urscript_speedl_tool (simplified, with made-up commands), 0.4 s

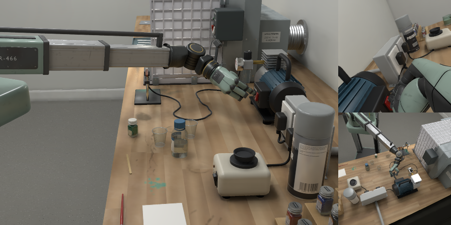R 263 458 1255, 85 53 4, 5 0 -100, 0, tips 21 44 80, 17 49 125, 6 43 75, -10 40 66. Camera 1442, 0 39 92, 100 1 0

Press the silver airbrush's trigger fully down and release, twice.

speedl(in_tool([-0.019, -0.057, -0.121, 0.15, -0.22, -0.39]), a=5)
rq_move(255)
set_thumb([0.000, 0.000, 0.000])
set_index([-0.002, -0.002, -0.001])
set_middle([0.000, 0.000, 0.000])
set_ring([0.000, 0.000, 0.000])
